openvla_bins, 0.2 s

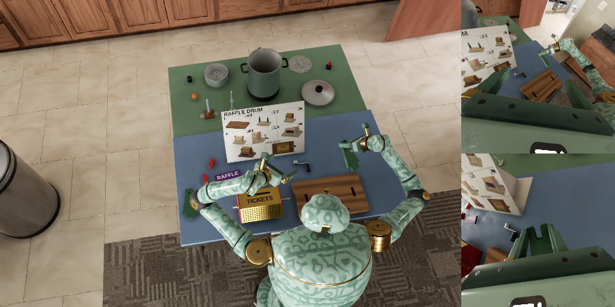R 572 -51 1850, -53 -2 85, 79 -36 49, 39. L 210 45 1472, 66 -30 69, 72 51 -47, 110. Base. Camera 1758, -4 -49 -87

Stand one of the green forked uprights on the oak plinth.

134 144 101 148 88 119 67 128 128 128 128 128 128 255 128 128 128
